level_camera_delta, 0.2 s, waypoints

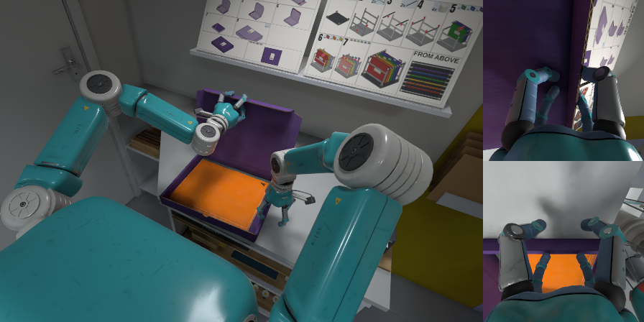R 138 624 461, -1 100 1, -93 -1 -38, 70, tips 0 -42 123, 42 0 123, 0 42 124, -42 0 124. L 8 389 728, 40 -7 92, -67 -70 24, 33, tips 0 29 124, 17 0 120, 0 -18 120, -28 0 124. Base. Camera 678, 4 67 74, 100 -6 0

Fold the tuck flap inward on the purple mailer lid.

R500502500500500499501t500500500i500500500m500501501r500500500 L493495486475498513503t500503500i501500499m500499499r498500500 B500500500
